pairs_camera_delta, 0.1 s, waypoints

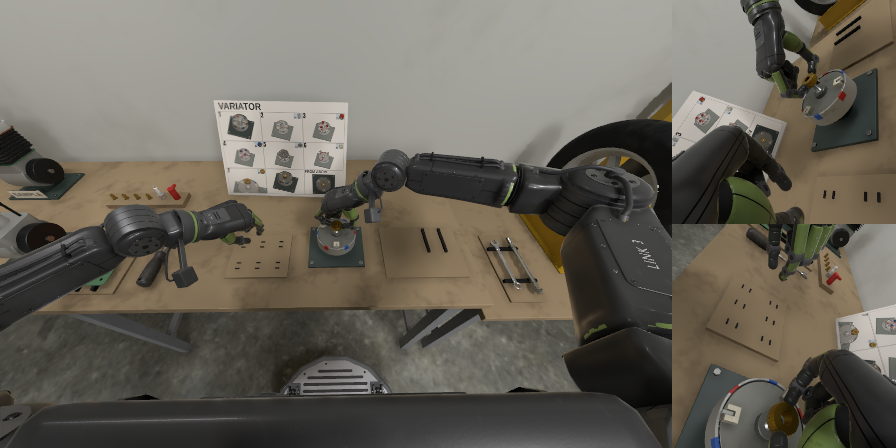R 2 7 598, 0 61 79, -97 -19 14, 14, tips 17 26 107, 18 66 108, 6 45 63, -10 42 56, -22 42 51. L -202 29 543, 8 35 93, -80 59 -16, 8, tips 15 -31 124, 15 -63 125, 6 -44 74, -10 -40 66, -21 -39 60. Base. Head -1 51. Camera 1352, 0 -62 -78

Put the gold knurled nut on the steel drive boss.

R: position x=+0 y=+1 z=+1 rotation rx=+0.5 ry=+0.0 rz=+0.0 grip=-14 thumb thumb_x=+0 thumb_y=+8 thumb_z=-3 index index_x=+2 index_y=-10 index_z=-4 middle middle_x=+0 middle_y=+0 middle_z=+0 ring ring_x=+0 ring_y=+0 ring_z=+0 little little_x=+1 little_y=+0 little_z=+0 | L: position x=+0 y=+0 z=+0 grip=+1 thumb thumb_x=+0 thumb_y=+0 thumb_z=+0 index index_x=+0 index_y=-1 index_z=+1 middle middle_x=+0 middle_y=+0 middle_z=-1 ring ring_x=+0 ring_y=+0 ring_z=+0 little little_x=+0 little_y=+0 little_z=-1 | base forward=+0 left=+1 turn_left=+0.0 | head pan=+0.4 tilt=-0.3
